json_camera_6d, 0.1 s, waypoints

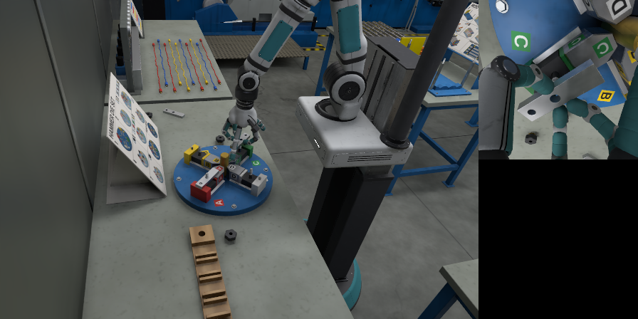R 2 -67 1250, -11 77 63, -85 -39 34, 23, tips 0 -21 133, 111 -36 131, 9 16 132, -9 16 132, -112 -36 129. Base. Camera 835, 8 -78 -62
{"arm": {"position": [0.002, -0.067, 1.250], "rotation": [-0.511, 0.497, -0.701, -0.853, -0.394, 0.342], "gripper": 0.023, "thumb": [0.000, -0.021, 0.133], "index": [0.111, -0.036, 0.131], "middle": [0.009, 0.016, 0.132], "ring": [-0.009, 0.016, 0.132], "little": [-0.112, -0.036, 0.129]}, "base": [0.000, 0.000, 0.000]}

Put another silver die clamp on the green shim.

{"arm": {"position": [0.001, -0.059, 1.257], "rotation": [-0.511, 0.497, -0.701, -0.853, -0.395, 0.342], "gripper": 0.009, "thumb": [0.000, -0.003, 0.118], "index": [0.110, -0.036, 0.131], "middle": [0.012, 0.000, 0.122], "ring": [-0.010, 0.000, 0.122], "little": [-0.112, -0.036, 0.129]}, "base": [0.000, 0.001, 0.000]}
